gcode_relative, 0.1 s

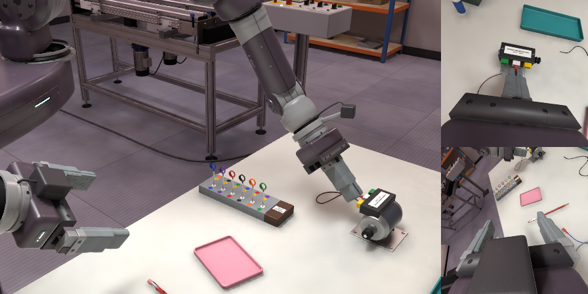R 338 -70 1041, 32 80 -51, 76 -54 -36, 94. L 649 284 914, 67 -27 -69, -37 -93 0, 3. Camera 659 -500 1397, -29 84 -46, 94 33 0

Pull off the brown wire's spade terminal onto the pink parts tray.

T1 G91 G1 X0.5 Y-0.4 Z-0.1
T2 G91 G1 X-3.0 Y0.8 Z-0.1 A0.0 B0.2 C-0.1 S0.0
